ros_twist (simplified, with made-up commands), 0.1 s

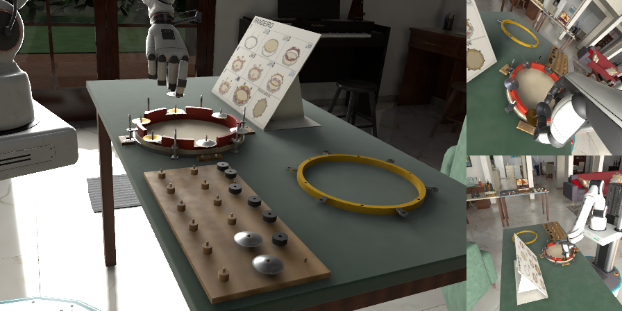R 557 120 77, -1 -2 -100, -38 -93 2, 20, tips 24 38 154, 24 96 156, 9 62 94, -14 59 85, -31 58 76. Base. Camera -146 -936 426, 61 69 -38, 76 -64 6

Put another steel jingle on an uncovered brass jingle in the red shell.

twist: {linear: {x: 0.005, y: 0.014, z: -0.065}, angular: {x: 0.00, y: 0.00, z: 0.00}}
gripper: {position: 0.017}
thumb: {thumb_x: 0.000, thumb_y: 0.000, thumb_z: 0.000}
index: {index_x: 0.000, index_y: 0.000, index_z: 0.000}
middle: {middle_x: 0.000, middle_y: 0.000, middle_z: 0.000}
ring: {ring_x: 0.000, ring_y: 0.000, ring_z: 0.000}
little: {little_x: 0.000, little_y: 0.000, little_z: 0.000}
cmd_vel: {linear: {x: 0.000, y: 0.000}, angular: {z: 0.00}}
